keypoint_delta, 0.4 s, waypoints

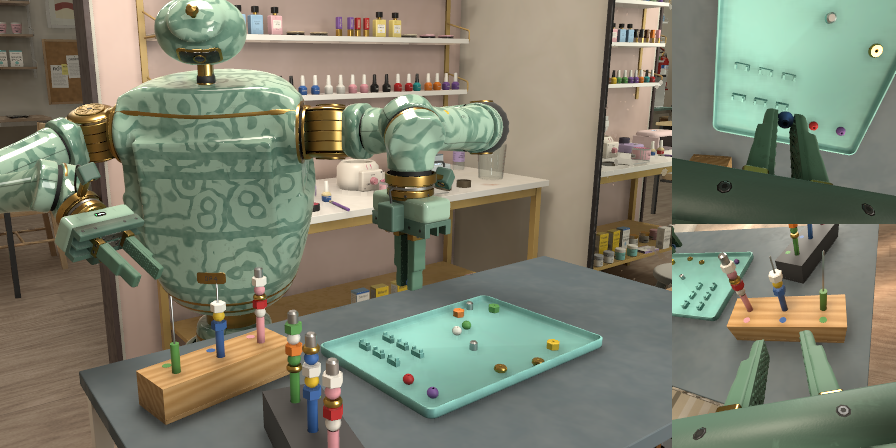R -270 269 853, 73 50 -46, -53 -1 -85, 30. L 99 286 864, 0 100 1, 57 1 -82, 13. Base. Camera 410, 0 23 97, 100 1 0

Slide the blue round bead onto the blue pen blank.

R500500500 L361458454491500510506500489 B500500500
